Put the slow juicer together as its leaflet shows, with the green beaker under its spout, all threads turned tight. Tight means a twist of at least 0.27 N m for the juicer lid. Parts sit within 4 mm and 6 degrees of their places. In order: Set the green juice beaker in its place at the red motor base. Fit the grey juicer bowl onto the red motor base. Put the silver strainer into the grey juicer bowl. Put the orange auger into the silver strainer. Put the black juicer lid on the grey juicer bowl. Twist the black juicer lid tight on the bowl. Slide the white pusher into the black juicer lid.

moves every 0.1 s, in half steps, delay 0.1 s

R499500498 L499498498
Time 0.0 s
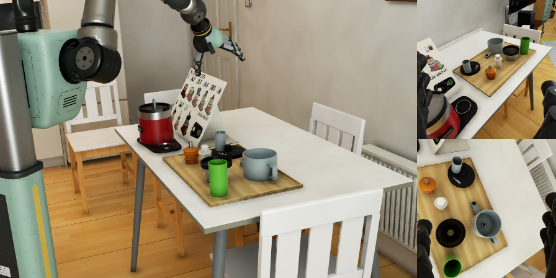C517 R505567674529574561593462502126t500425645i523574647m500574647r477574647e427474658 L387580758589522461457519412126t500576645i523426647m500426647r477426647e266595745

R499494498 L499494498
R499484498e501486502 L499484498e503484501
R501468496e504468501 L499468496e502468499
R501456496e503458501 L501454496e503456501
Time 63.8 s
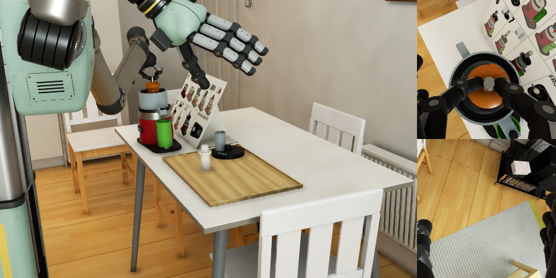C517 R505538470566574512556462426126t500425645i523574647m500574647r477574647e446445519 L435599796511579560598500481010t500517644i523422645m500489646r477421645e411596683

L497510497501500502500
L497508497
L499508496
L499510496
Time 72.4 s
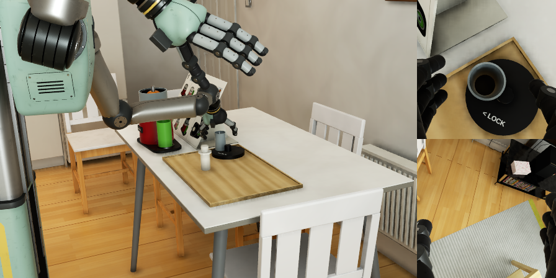C517 R505539470566574512556462426126t500425645i523574647m500574647r477574647e446445520 L504648745514579560597500477095t500560646i523447647m500447647r477446647e418604665

L496516501t500492499i500504500m500509500r500510500
L497508499t500491500i500505500m500504500r500505500
Lt500490500i500504500m500503500r500504500
Lt500490500
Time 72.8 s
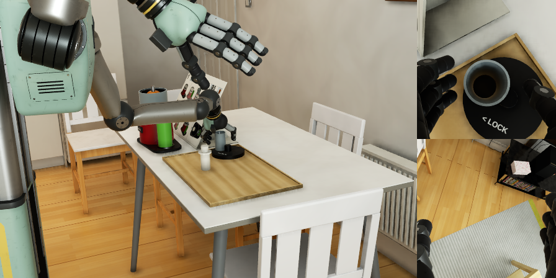C517 R505539470566574512556462426126t500425645i523574647m500574647r477574647e446445520 L504652745514579560597500477076t500551645i523456647m500458647r477457647e420605663

Lt500498500m500504500r500504500
Lt500502500m500501500r500501500
Lt500499500m500501500
Lt500495500i500504500m500503500r500503500
Lt500491500i500508500m500507500r500507500
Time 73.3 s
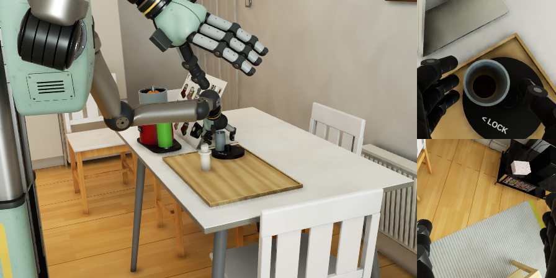C517 R505539470566574512556462426126t500425645i523574647m500574647r477574647e446445520 L504652745514579560597500477069t500547645i523459647m500460647r477460647e420605663

Lt500489500i500511500m500510500r500510500
Lt500488500i500512500m500512500r500512500
Lt500488500i500512500m500512500r500512500
Lt500488500i500511500m500511500r500511500
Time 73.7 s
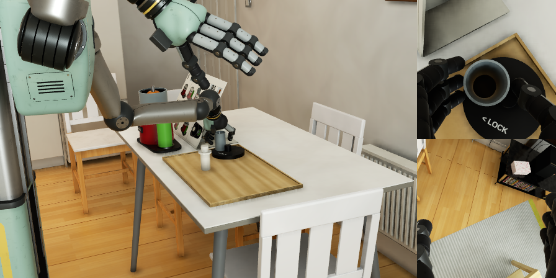C517 R505539470566574512556462426126t500425645i523574647m500574647r477574647e446445520 L504652745514579560597500477047t500535645i523471647m500470647r477470647e420605663

Lt500488500i500506500m500500499r500506500
Lt500497499i500501499m500502499r500501499
Lt500490496i500503498m500508497r500504498
Lt500484494i500507497m500516496r500509497
